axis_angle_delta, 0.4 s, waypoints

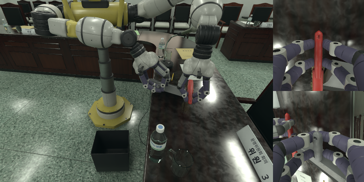R 724 411 872, 24 54 -81, -30 -75 -59, 0, tips 30 -11 230, 29 7 228, -29 24 233, -29 -25 234. L 806 565 852, 7 -2 -100, -42 -91 -1, 16, tips 30 20 234, 29 -21 234, -29 -21 234, -29 20 234. Camera 1411 183 1359, -80 9 -59, 11 99 1

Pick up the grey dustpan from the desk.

right position: -6.6 -4.0 1.2; rotation: -0.33 0.30 -0.90 13.6; thumb: 0.0 0.3 -0.1; index: 0.0 -0.4 -0.1; middle: 0.0 -2.7 -1.1; ring: 0.0 3.1 -1.4
left position: -3.8 1.4 0.8; rotation: 0.44 -0.07 0.90 2.5; gripper: 0.1; thumb: 0.0 -1.9 -0.8; index: 0.0 2.7 -1.2; middle: 0.0 2.6 -1.1; ring: 0.0 -2.6 -1.2
